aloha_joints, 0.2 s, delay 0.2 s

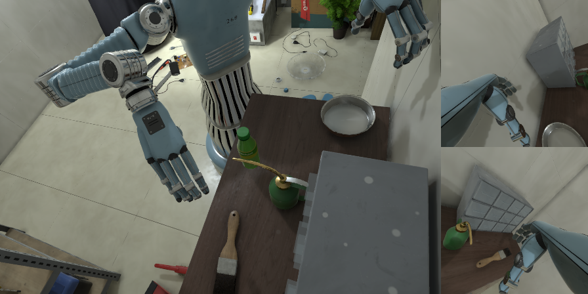R joints 53 88 -20 121 -112 74 -131, 554 -277 1044, 0 0 -100, 100 0 0, 108, tips 16 23 126, 25 155 127, 7 155 127, -11 156 122, -28 156 103. L joints 72 73 -21 122 67 -97 54, 544 205 1106, 0 0 -100, -100 0 0, 108, tips 16 -23 126, 25 -155 127, 6 -155 127, -11 -156 122, -28 -156 103. Torso joints 308. Camera 879 -224 1540, -56 5 -83, 42 88 -23
[1.259, 1.282, -0.374, 2.122, 1.164, -1.692, 0.950, 1.00, 0.016, -0.023, 0.126, 0.025, -0.155, 0.127, 0.006, -0.155, 0.127, -0.011, -0.156, 0.122, -0.028, -0.156, 0.103, 0.922, 1.540, -0.342, 2.114, -1.953, 1.297, -2.285, 1.00, 0.016, 0.023, 0.126, 0.025, 0.155, 0.127, 0.007, 0.155, 0.127, -0.011, 0.156, 0.122, -0.028, 0.156, 0.103, 0.308]

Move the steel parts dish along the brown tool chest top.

[1.241, 1.271, -0.384, 2.112, 1.163, -1.672, 0.923, 0.88, 0.016, -0.033, 0.128, 0.025, -0.143, 0.127, 0.007, -0.143, 0.127, -0.011, -0.144, 0.122, -0.028, -0.147, 0.106, 0.923, 1.538, -0.343, 2.112, -1.954, 1.297, -2.286, 1.00, 0.016, 0.023, 0.126, 0.025, 0.155, 0.127, 0.007, 0.155, 0.127, -0.011, 0.156, 0.122, -0.028, 0.156, 0.103, 0.308]
